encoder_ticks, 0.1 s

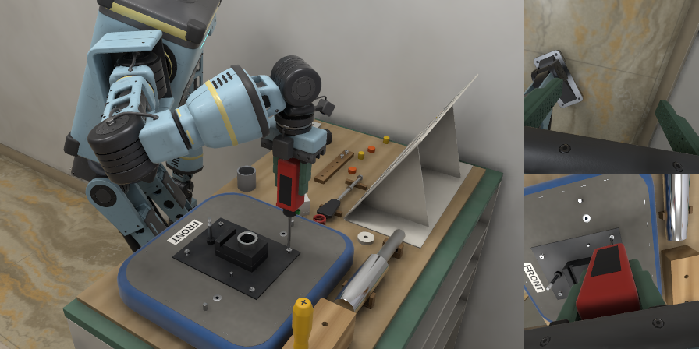R joints 116 84 -76 106 -84 108 -38, 392 -499 1082, -1 0 -100, 87 -50 -1, 42. L joints 21 10 -118 22 -4 -17 92, -24 279 341, -4 9 -100, 50 87 6, 110. Torso joints 448. Base. Camera 399 -1354 1648, -6 84 -54, 100 7 0
3369,3008,1181,3249,1087,3274,1614,42,2284,2163,705,2298,2007,1856,3089,110,448,0,0,2048

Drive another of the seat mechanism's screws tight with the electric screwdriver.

3360,3012,1177,3251,1084,3263,1612,32,2284,2163,705,2298,2009,1855,3088,110,448,0,0,2048
